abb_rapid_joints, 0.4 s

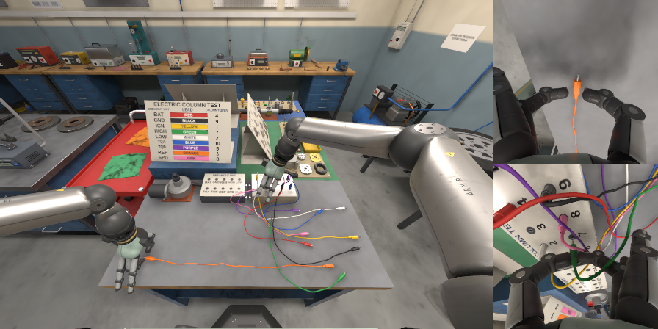R joints 93 25 -108 79 -61 13 -18, 613 -87 104, 2 26 -96, -96 26 5, 6, tips 0 -15 129, 23 86 142, 0 8 132, -23 79 144. L joints 94 73 -124 122 -67 -10 -52, 335 370 26, -10 0 -99, 98 -16 -10, 18, tips 0 18 129, 23 -101 131, 0 -17 130, -23 -102 129. Torso joints 858. Base. Head 0 44. Camera 138 1 688, 72 0 -70, 0 -100 0
T_ROB_R: MoveAbsJ [92.7,25.2,-107.6,79.0,-60.7,12.9,-18.2], vmax, fine, tool0;
T_ROB_R: g_MoveTo 5.6;
T_ROB_R: Set_thumb [0.0,-14.8,129.1];
T_ROB_R: Set_index [23.0,86.1,141.8];
T_ROB_R: Set_middle [0.0,8.5,131.5];
T_ROB_R: Set_ring [-23.0,78.6,144.5];
T_ROB_L: MoveAbsJ [94.2,72.7,-124.2,122.4,-67.2,-10.4,-52.2], vmax, fine, tool0;
T_ROB_L: g_MoveTo 18.2;
T_ROB_L: Set_thumb [0.0,18.5,128.6];
T_ROB_L: Set_index [23.0,-101.0,130.7];
T_ROB_L: Set_middle [0.0,-17.4,130.1];
T_ROB_L: Set_ring [-23.0,-102.3,129.1];
Set_torso [857.8];
Set_base [0.0,0.0,0.0];
Set_head [-0.1,44.0];

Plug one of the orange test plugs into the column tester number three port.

T_ROB_R: MoveAbsJ [92.5,25.1,-107.6,78.8,-60.6,12.9,-18.3], vmax, fine, tool0;
T_ROB_R: g_MoveTo 0.0;
T_ROB_R: Set_thumb [0.0,3.9,116.0];
T_ROB_R: Set_index [23.0,86.6,141.5];
T_ROB_R: Set_middle [0.0,-19.9,108.0];
T_ROB_R: Set_ring [-23.0,78.3,144.6];
T_ROB_L: MoveAbsJ [93.4,72.3,-124.4,121.8,-66.3,-10.8,-52.7], vmax, fine, tool0;
T_ROB_L: g_MoveTo 18.0;
T_ROB_L: Set_thumb [0.0,19.3,128.4];
T_ROB_L: Set_index [23.0,-103.2,128.4];
T_ROB_L: Set_middle [0.0,-17.3,130.1];
T_ROB_L: Set_ring [-23.0,-101.9,129.4];
Set_base [0.0,0.1,0.0];
Set_head [-0.2,44.0];
